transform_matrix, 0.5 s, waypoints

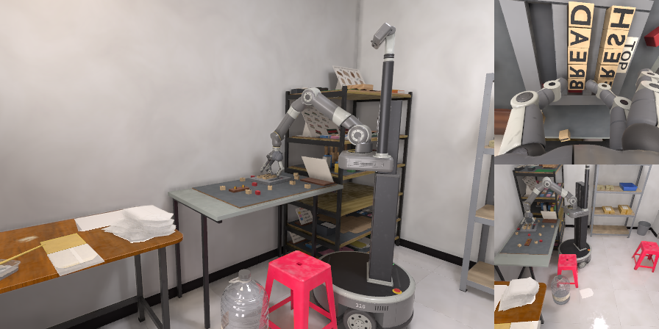R 640 -190 57, 6 -2 -100, 90 -42 6, 33, tips 0 -29 176, 30 112 168, 0 27 178, -30 109 168. Base. Camera 27 1887 491, 37 -91 -17, -93 -37 -1
matrix: 0.421 0.905 0.060 0.640 0.907 -0.421 -0.024 -0.190 0.003 0.065 -0.998 0.057; gripper: 0.033; thumb: 0.000 -0.029 0.176; index: 0.030 0.112 0.168; middle: 0.000 0.027 0.178; ring: -0.030 0.109 0.168
base: 0.000 0.000 0.000

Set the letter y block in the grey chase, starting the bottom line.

matrix: 0.484 0.873 0.058 0.637 0.875 -0.483 -0.029 -0.170 0.003 0.065 -0.998 0.082; gripper: 0.034; thumb: 0.000 -0.030 0.176; index: 0.030 0.120 0.160; ring: -0.030 0.124 0.158
